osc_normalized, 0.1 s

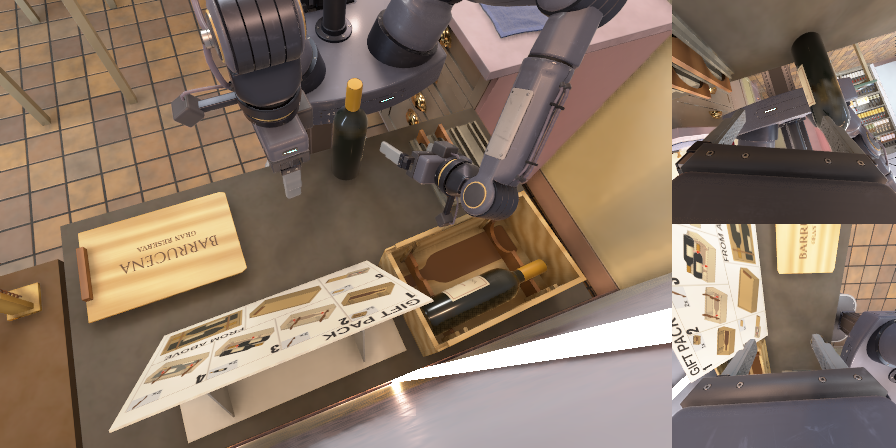R 423 -250 1156, 0 0 -100, -100 -7 0, 80. L 351 28 963, -85 -13 -50, -7 -93 36, 110. Base. Camera 721 -296 1625, -36 17 -92, 34 94 4

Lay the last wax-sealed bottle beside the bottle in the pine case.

[0.000, 0.000, 0.000, 0.000, 0.000, 0.000, -0.45, -0.004, -0.036, -0.018, 0.040, 0.048, 0.079, -1.00, 0.000, 0.000, 0.000]
